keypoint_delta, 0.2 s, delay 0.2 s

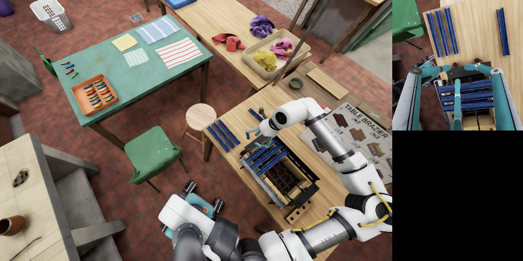R 294 785 305, -9 99 7, 99 10 -11, 40, tips 0 -26 199, 23 13 199, -23 13 199. Base. Camera 974, 0 91 41, 100 1 0

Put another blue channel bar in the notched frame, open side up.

R445561594505499444487500503t500500501i500500500m500500500 B500500500
